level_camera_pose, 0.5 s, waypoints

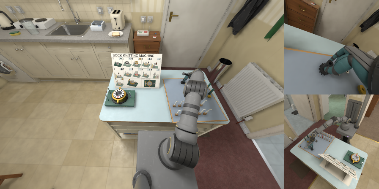R 398 644 638, -23 97 13, 49 0 87, 10, tips 12 23 105, 13 55 106, 5 37 63. Base. Camera 698, 0 81 58, 100 0 0
R600661409477597513549500587010t500500500i500500500m500500500 B500500500

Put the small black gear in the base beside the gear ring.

R599660409477597512549500587000t502519494i503481493m500500495
